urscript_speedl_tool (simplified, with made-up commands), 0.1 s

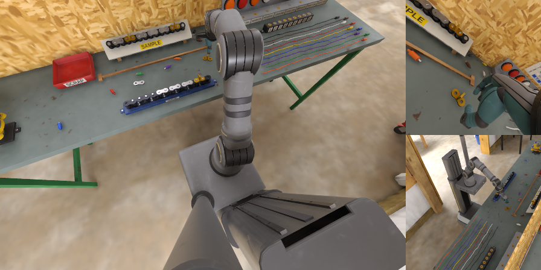R 30 495 667, -1 100 -1, 1 1 100, 16, tips 14 19 90, 14 59 92, 6 36 62. Base. Camera 578, 0 93 36, 100 0 0

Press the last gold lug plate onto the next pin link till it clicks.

speedl(in_tool([-0.001, 0.045, 0.102, 0.01, 0.01, 0.29]), a=5)
rq_move(205)
set_thumb([0.000, 0.000, 0.000])
set_index([0.000, 0.000, 0.000])
set_middle([0.000, 0.000, 0.000])
set_base([0.000, 0.000, 0.00])
